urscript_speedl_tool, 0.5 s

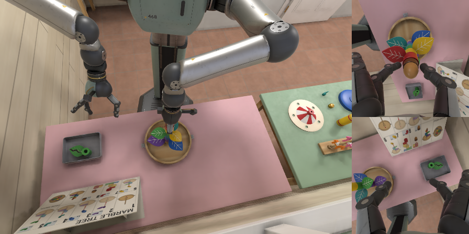R -246 679 312, -5 87 -49, -100 -1 8, 84, tips 0 -52 145, 23 103 129, 0 50 146, -23 99 132. L 23 739 298, -1 100 -1, -5 -1 -100, 41, tips 0 31 145, 23 -101 131, 0 -28 146, -23 -102 130. Base. Camera 1790, 6 91 40, 100 -7 0

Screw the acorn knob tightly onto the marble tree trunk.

speedl(in_tool([0.000, 0.000, 0.000, 0.00, 0.00, 0.00]), a=5) # right
rq_move(84) # right
set_thumb([0.000, 0.000, 0.000]) # right
set_index([0.000, 0.000, 0.000]) # right
set_middle([0.000, 0.000, 0.000]) # right
set_ring([0.000, 0.000, 0.000]) # right
speedl(in_tool([-0.003, -0.001, 0.000, -0.01, 0.00, -2.16]), a=5) # left
rq_move(173) # left
set_thumb([0.000, 0.000, 0.000]) # left
set_index([0.000, 0.002, 0.001]) # left
set_middle([0.000, 0.000, 0.000]) # left
set_ring([0.000, 0.000, 0.000]) # left
set_base([0.000, 0.000, 0.000])
